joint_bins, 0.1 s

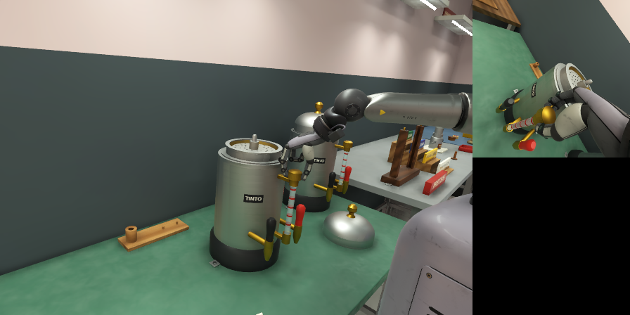R joints 147 62 46 117 102 53 -158, 477 -157 289, 0 0 -100, 89 45 0, 28, tips 13 19 105, 20 59 106, 5 60 105, -8 34 55. Torso joints 697. Base. Camera -14 345 525, 80 -53 -29, -53 -84 7

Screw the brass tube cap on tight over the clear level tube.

130 127 126 130 123 129 139 36 128 131 127 128 126 127 128 126 127 128 128 127 128 128 128 128
